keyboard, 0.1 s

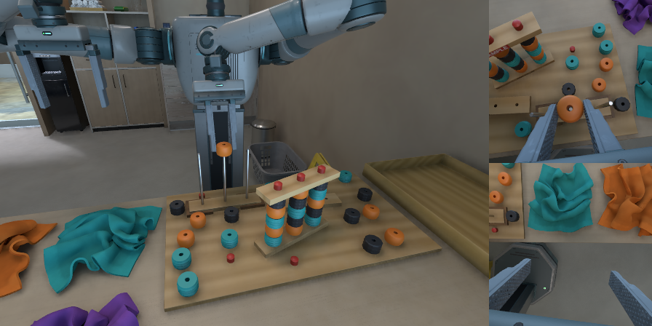R -413 183 627, 0 100 0, -99 0 -11, 128. L -50 292 617, 10 91 -39, -97 0 -24, 42. Base. Camera 495, 1 48 87, 100 -2 0

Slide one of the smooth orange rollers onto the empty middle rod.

L> f12 x10
